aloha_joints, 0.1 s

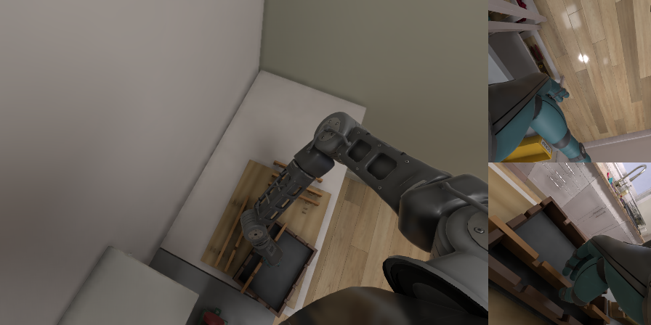R joints 53 24 -125 95 88 -54 -134, 144 -89 75, -5 27 -96, -95 -32 -5, 20, tips 15 29 125, 24 64 125, 7 65 125, -10 41 63. L joints -53 16 -68 88 -33 -92 43, -337 129 158, -62 72 -32, -32 13 94, 96, tips 15 12 123, 21 -106 124, 4 -106 125, -13 -107 122. Torso joints 681. Base. Head -35 69. Camera 206 -32 969, 30 -21 -93, -57 -82 0
[-0.933, 0.283, -1.189, 1.529, -0.577, -1.611, 0.753, 1.00, 0.015, 0.012, 0.123, 0.021, -0.106, 0.124, 0.004, -0.106, 0.125, -0.013, -0.107, 0.122, 0.922, 0.421, -2.180, 1.651, 1.529, -0.941, -2.338, 0.21, 0.015, 0.029, 0.125, 0.024, 0.064, 0.125, 0.007, 0.065, 0.125, -0.010, 0.041, 0.063, 0.681, 0.000, 0.000, 0.000, -0.607, 1.197]

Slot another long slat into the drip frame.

[-0.931, 0.282, -1.188, 1.524, -0.576, -1.608, 0.753, 1.00, 0.015, 0.012, 0.123, 0.021, -0.106, 0.124, 0.004, -0.106, 0.125, -0.013, -0.107, 0.122, 0.988, 0.389, -2.164, 1.646, 1.597, -1.017, -2.369, 0.21, 0.015, 0.028, 0.125, 0.024, 0.064, 0.125, 0.007, 0.064, 0.125, -0.010, 0.040, 0.066, 0.682, 0.000, 0.000, 0.000, -0.605, 1.197]
